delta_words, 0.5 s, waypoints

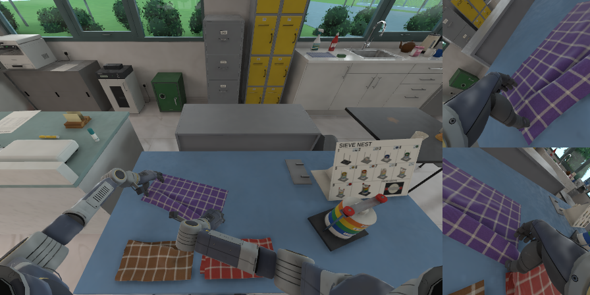R -48 733 269, 0 100 0, 53 -1 85, 59, tips 15 10 125, 21 84 125, 4 84 125, -12 84 122, -28 86 110. L -344 732 457, 1 100 1, -53 1 -85, 82, tips 15 2 125, 21 -95 126, 4 -96 125, -12 -96 122, -28 -96 107. Base. Head 0 44. Camera 1561, 0 70 72, 100 0 0

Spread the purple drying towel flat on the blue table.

R left 2 up 7 away 3 ccw 3 close 9t500506500i500495500m500496500r500496500l500497500 L left 1 up 6 near 2 ccw 3 close 24t500487500i499509500m500507500r500508500l500506503 B500500500
